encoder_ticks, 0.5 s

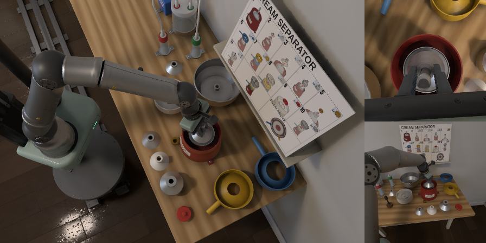R joints -34 23 -18 92 -4 48 -145, 605 166 937, 33 -8 -94, -24 -97 -1, 28. Torso joints 376. Base. Camera 647 -172 1934, -11 33 -94, 95 31 -1
1657,2314,1839,3097,2001,2598,395,28,376,0,0,2048

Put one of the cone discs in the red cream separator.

1658,2316,1841,3103,2001,2590,396,48,376,0,0,2048
